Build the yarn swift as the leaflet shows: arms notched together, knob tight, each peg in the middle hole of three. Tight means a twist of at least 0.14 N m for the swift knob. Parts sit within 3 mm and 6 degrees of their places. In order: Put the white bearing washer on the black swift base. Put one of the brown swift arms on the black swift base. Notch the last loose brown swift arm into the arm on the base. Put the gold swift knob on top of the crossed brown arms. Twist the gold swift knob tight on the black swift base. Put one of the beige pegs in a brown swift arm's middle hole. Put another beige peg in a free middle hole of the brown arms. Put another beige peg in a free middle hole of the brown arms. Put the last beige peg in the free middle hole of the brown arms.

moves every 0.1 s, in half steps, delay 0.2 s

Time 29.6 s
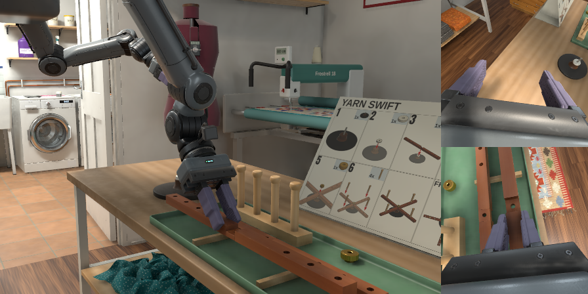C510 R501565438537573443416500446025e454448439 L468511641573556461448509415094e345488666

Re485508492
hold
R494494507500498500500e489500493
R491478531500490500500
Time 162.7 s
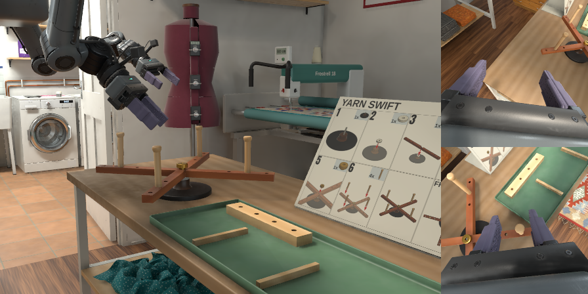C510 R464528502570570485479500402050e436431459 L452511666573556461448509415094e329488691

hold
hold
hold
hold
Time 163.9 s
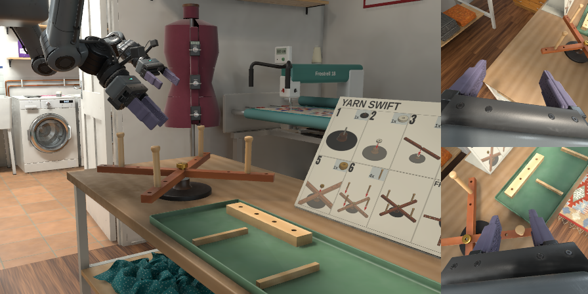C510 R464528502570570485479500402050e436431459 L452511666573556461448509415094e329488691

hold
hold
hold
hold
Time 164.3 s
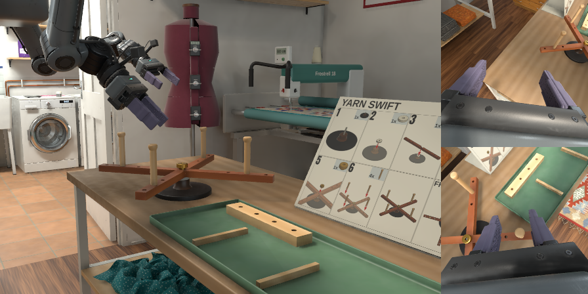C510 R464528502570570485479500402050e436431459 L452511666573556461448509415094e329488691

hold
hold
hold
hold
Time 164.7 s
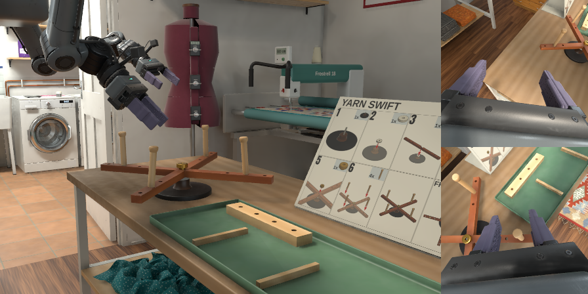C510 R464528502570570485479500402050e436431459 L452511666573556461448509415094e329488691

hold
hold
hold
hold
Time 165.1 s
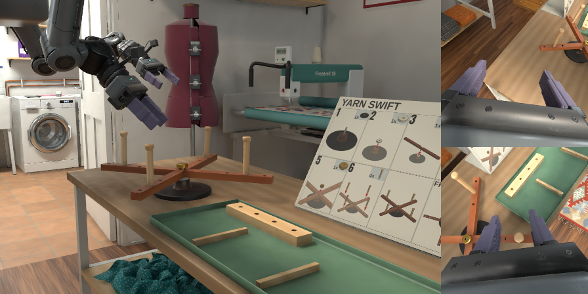C510 R464528502570570485479500402050e436431459 L452511666573556461448509415094e329488691

hold
hold
hold
hold
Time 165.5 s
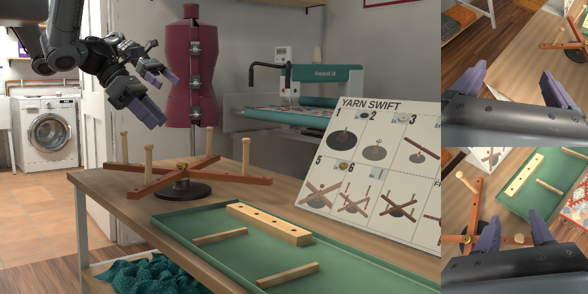C510 R464528502570570485479500402050e436431459 L452511666573556461448509415094e329488691

hold
hold
hold
hold
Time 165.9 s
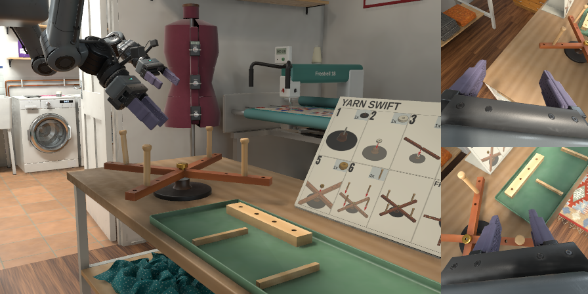C510 R464528502570570485479500402050e436431459 L452511666573556461448509415094e329488691

hold
hold
hold
hold
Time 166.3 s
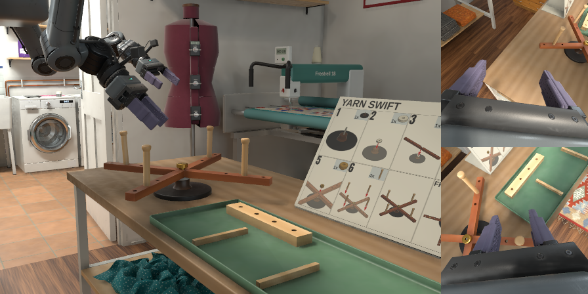C510 R464528502570570485479500402050e436431459 L452511666573556461448509415094e329488691

hold
hold
hold
hold
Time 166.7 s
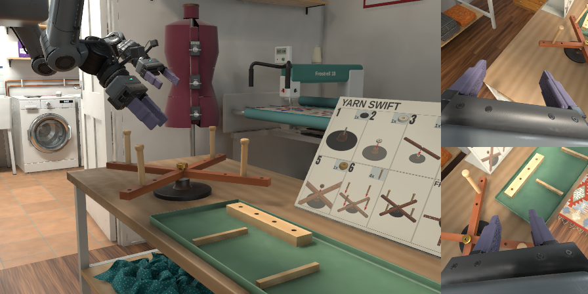C510 R464528502570570485479500402050e436431459 L452511666573556461448509415094e329488691

hold
hold
hold
hold
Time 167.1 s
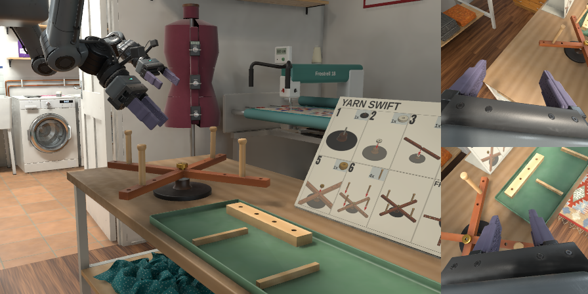C510 R464528502570570485479500402050e436431459 L452511666573556461448509415094e329488691

hold
hold
hold
hold
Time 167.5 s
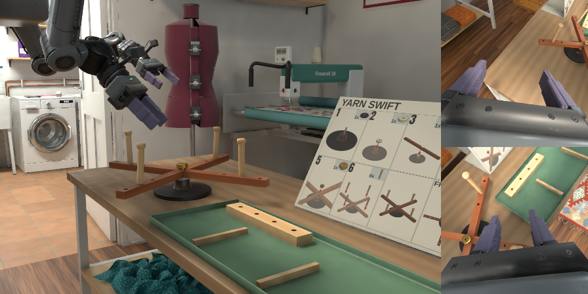C510 R464528502570570485479500402050e436431459 L452511666573556461448509415094e329488691

hold
hold
hold
hold
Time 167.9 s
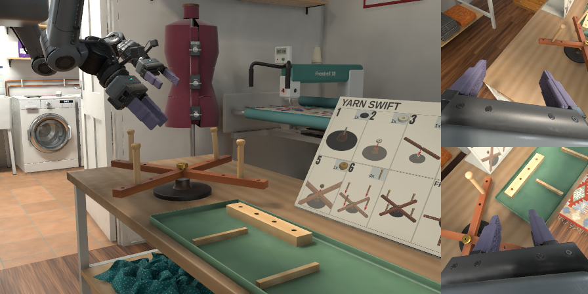C510 R464528502570570485479500402050e436431459 L452511666573556461448509415094e329488691

hold
hold
hold
hold
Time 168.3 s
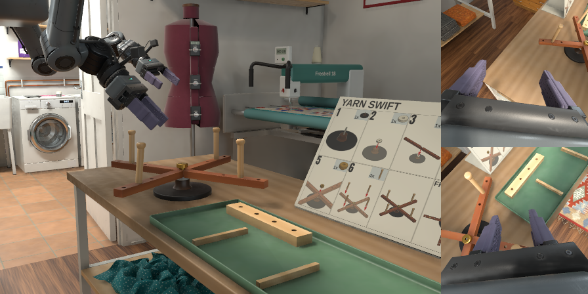C510 R464528502570570485479500402050e436431459 L452511666573556461448509415094e329488691

hold
hold
hold
hold
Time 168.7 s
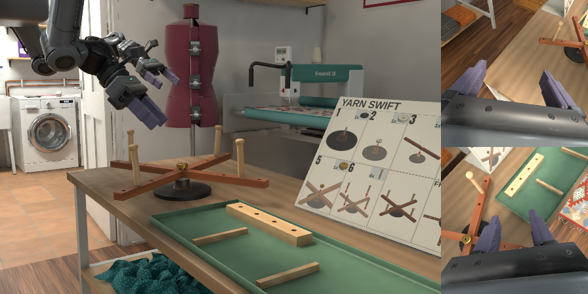C510 R464528502570570485479500402050e436431459 L452511666573556461448509415094e329488691

hold
hold
hold
hold
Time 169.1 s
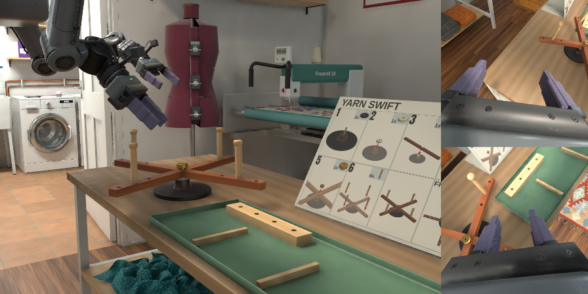C510 R464528502570570485479500402050e436431459 L452511666573556461448509415094e329488691

hold
hold
hold
hold
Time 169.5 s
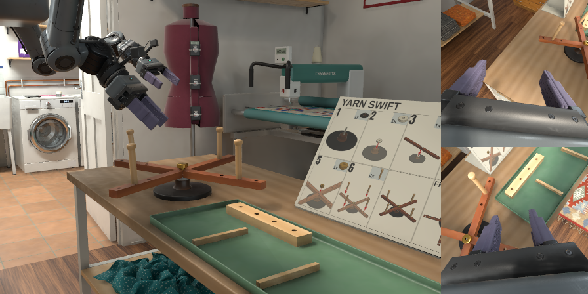C510 R464528502570570485479500402050e436431459 L452511666573556461448509415094e329488691

hold
hold
hold
hold
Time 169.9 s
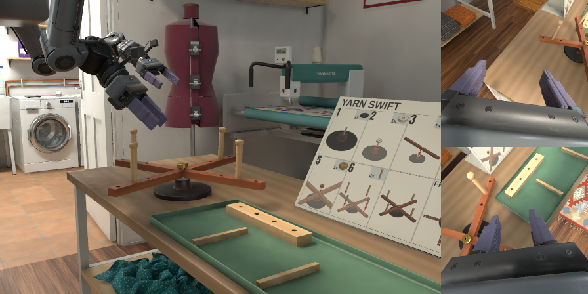C510 R464528502570570485479500402050e436431459 L452511666573556461448509415094e329488691

hold
hold
hold
hold
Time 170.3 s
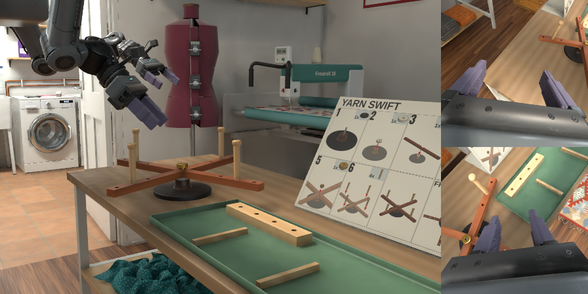C510 R464528502570570485479500402050e436431459 L452511666573556461448509415094e329488691

hold
hold
hold
hold
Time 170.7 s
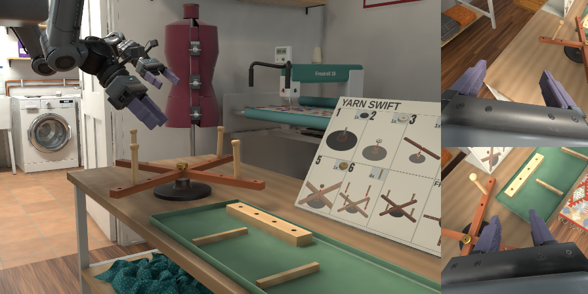C510 R464528502570570485479500402050e436431459 L452511666573556461448509415094e329488691

hold
hold
hold
hold
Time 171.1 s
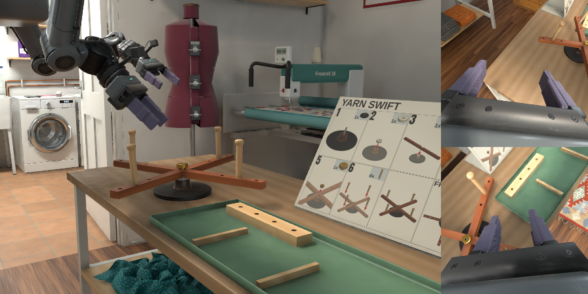C510 R464528502570570485479500402050e436431459 L452511666573556461448509415094e329488691

hold
hold
hold
hold
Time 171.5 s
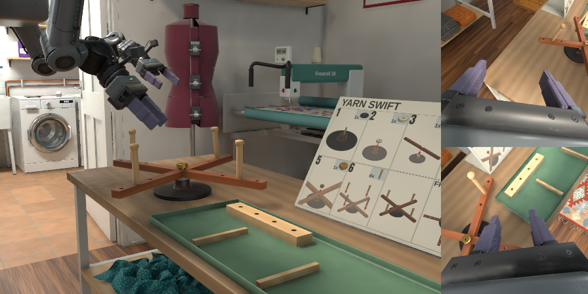C510 R464528502570570485479500402050e436431459 L452511666573556461448509415094e329488691

hold
hold
hold
hold
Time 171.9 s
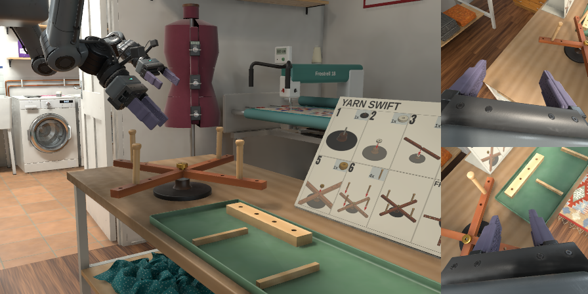C510 R464528502570570485479500402050e436431459 L452511666573556461448509415094e329488691

hold
hold
hold
hold
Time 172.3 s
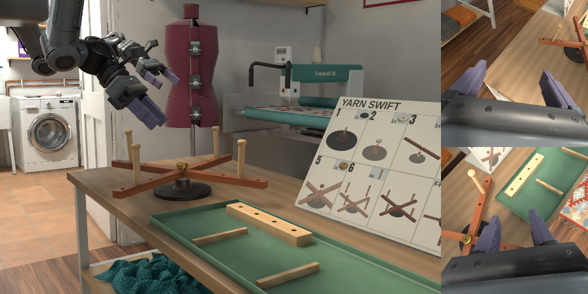C510 R464528502570570485479500402050e436431459 L452511666573556461448509415094e329488691

hold
hold
hold
hold
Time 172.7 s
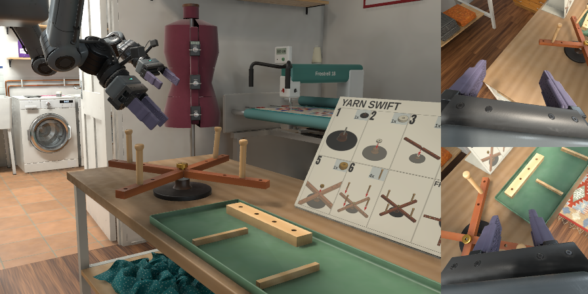C510 R464528502570570485479500402050e436431459 L452511666573556461448509415094e329488691

hold
hold
hold
hold
